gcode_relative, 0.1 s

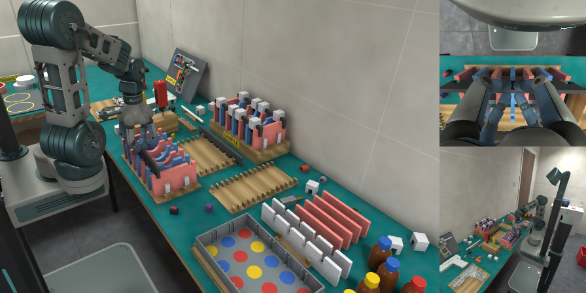R 294 -12 130, 0 0 -100, 71 70 0, 15, tips 0 -17 155, 16 0 156, 0 17 156, -17 0 155. Base. Camera -9 -923 699, 48 70 -53, 83 -56 1

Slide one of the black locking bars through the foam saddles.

G91 G1 X-0.5 Y-0.2 Z-5.7 A0.0 B0.0 C0.0 S0.4
